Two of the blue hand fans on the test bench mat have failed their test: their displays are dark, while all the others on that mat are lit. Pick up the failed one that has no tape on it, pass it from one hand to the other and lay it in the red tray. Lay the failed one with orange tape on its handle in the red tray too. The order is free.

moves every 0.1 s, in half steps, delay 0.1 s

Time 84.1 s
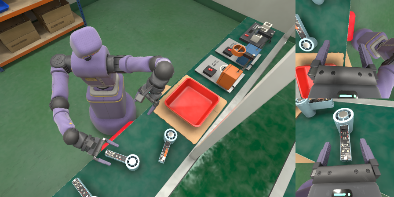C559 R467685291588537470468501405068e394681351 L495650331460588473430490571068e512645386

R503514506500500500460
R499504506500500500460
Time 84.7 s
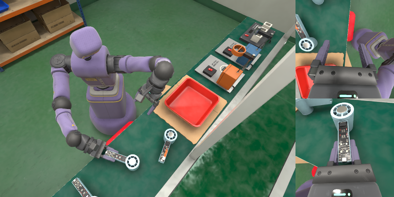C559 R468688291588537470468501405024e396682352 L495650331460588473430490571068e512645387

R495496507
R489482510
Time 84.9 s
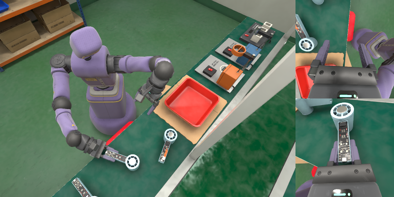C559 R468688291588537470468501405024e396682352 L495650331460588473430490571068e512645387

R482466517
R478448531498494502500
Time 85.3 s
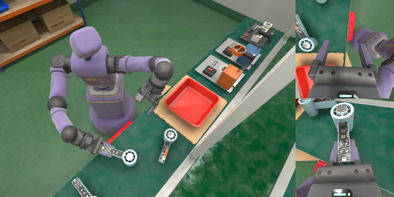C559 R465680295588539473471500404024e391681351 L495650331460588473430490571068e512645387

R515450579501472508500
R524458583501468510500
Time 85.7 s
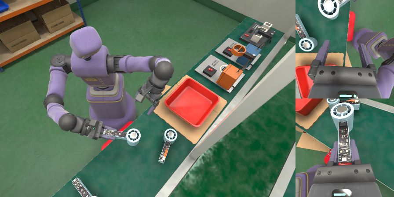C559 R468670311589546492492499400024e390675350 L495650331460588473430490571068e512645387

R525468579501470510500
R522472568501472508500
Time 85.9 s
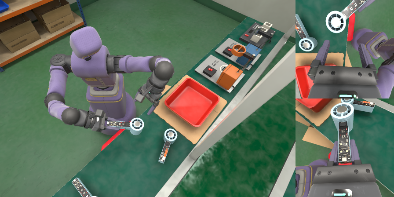C559 R471666320587550503504499400024e393672351 L495650331460588473430490571068e512645387

R516476554501478504500
R506486531500488502500
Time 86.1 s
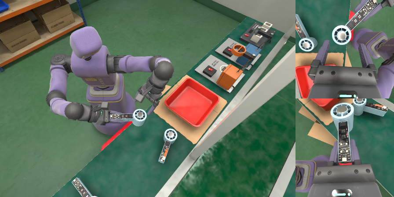C559 R474664326584552512514500401024e396668351 L495650331460588473430490571068e512645386

R500494512
hold
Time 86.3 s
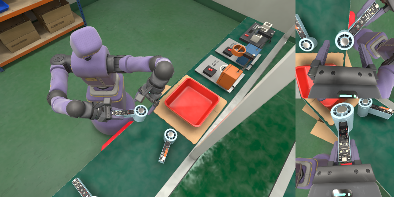C559 R475663329583553514517500401024e397667352 L495650331460588473430490571068e512645386

hold
hold
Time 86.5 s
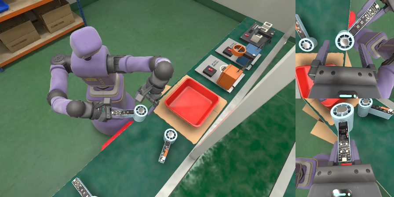C559 R475663329584553514517500401024e397667352 L495650331460588473430490571068e512645386

hold
L493528505498500500500
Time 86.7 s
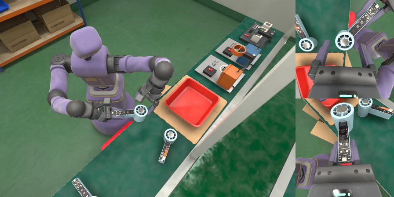C559 R475663329584553514517500401024e397667352 L495650331460588473430490571068e512645386

L487558508
L487566508498500502500
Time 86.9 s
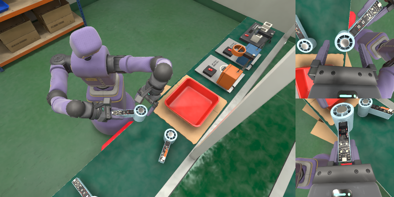C559 R475663329584553514517500401024e397667352 L494654331460588472430491571068e513647388

L486560504
L490546501
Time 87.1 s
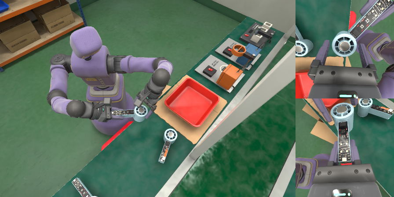C559 R475663329584553514517500401024e397667352 L493662332460587472430491571068e517651391

L492530501500502500460
L494516503500502500460
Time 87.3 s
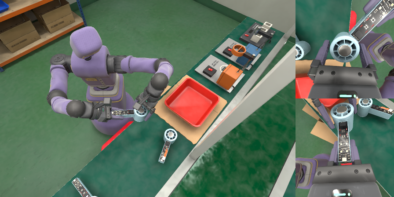C559 R475663329584553514517500401024e397667352 L492666331460587472430491571068e519654392

R499498504500500498500 L497506505500500500460
R499498504 L498500502500500500460
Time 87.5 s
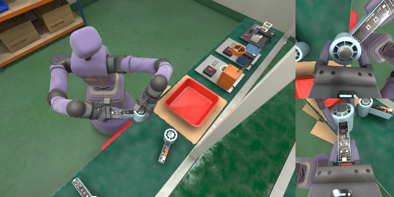C559 R475663329583553515517500402024e397667352 L492668331459587472431491571057e519655392

L496500503500500500490
L496500503500500500490
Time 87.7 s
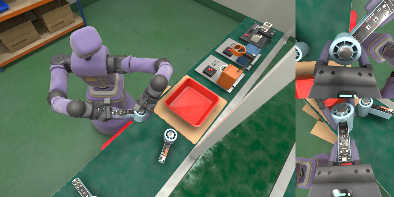C559 R475663329583553514517500402024e397667352 L492668331459587472431491572057e519655393

L496498503500500500490
hold
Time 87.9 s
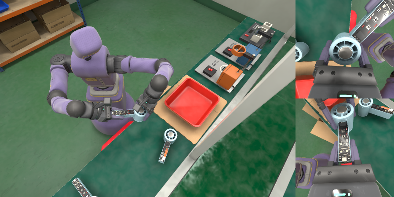C559 R475663329583553514517500402024e397667352 L492668331459587472431491572057e519655393

hold
hold
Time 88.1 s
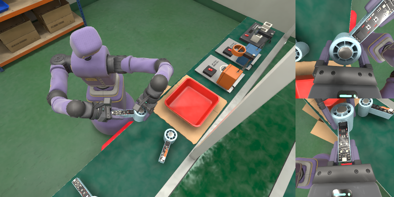C559 R475663329583553515517500402024e397667352 L492668331459587472431491571057e519655393

R498498502500500498511
hold
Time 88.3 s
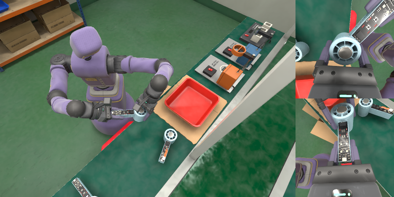C559 R475663329583553515517500402024e397667352 L492668331459587472431491571057e519655393

hold
hold
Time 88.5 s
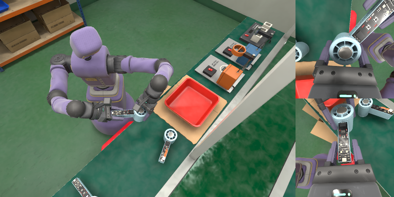C559 R475663329584553515517500402035e397667352 L492668331459587472431490571057e519655393

R484490502500502500533
R459474498
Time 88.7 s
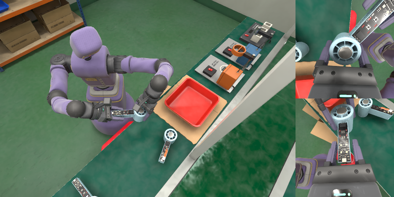C559 R474662329584553514517500401041e397667352 L492668331459587472431490571057e519655393

R455472496 Le496488501
R476486499 Le495478505
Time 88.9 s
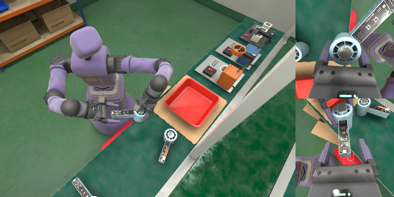C559 R469659328584553514516500401068e395666351 L492668331459587472431490571057e519655393

Le495478507
R499500504 Le493476505
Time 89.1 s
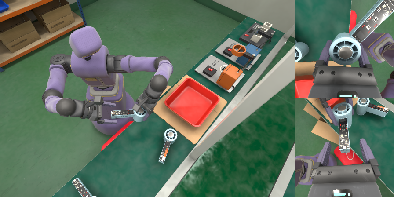C559 R468658327584553514517500401068e393665351 L492668331460587472431491572057e519653394

Le491476505
Le489472508
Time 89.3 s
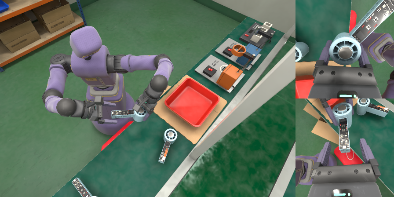C559 R468658327584553514517500401068e393665351 L492668331459587472431490571057e519651395

R497498505 Le489470506
Le487470506
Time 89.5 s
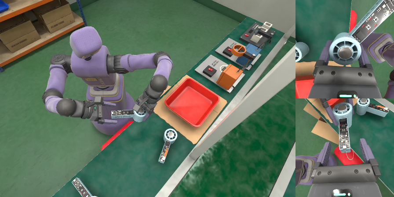C559 R468658327584553514517500401068e393665351 L492668331459587472431491572057e518648397

R495498505 L499498504e484470502
R466484505 L509498509500490500500e491482509
